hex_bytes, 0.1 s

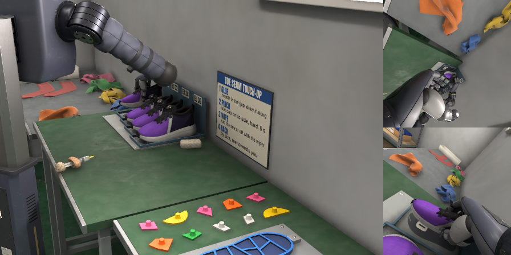R -227 554 1929, -5 100 8, -47 -9 88, 26, tips 16 24 124, 22 67 125, 4 65 125, -13 65 121, -27 66 109. L -603 399 1914, 91 -33 26, -34 -94 0, 72, tips 15 -3 124, 21 -90 125, 4 -90 125, -13 -91 122, -28 -93 108. Base. Camera 1504, 0 34 94, 100 0 0

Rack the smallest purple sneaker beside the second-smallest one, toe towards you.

7EA80285F800800800E0D8008008008008008008008008008008008008008008008008008008008008003F6800800800800800800800800800800800800800800800800800800
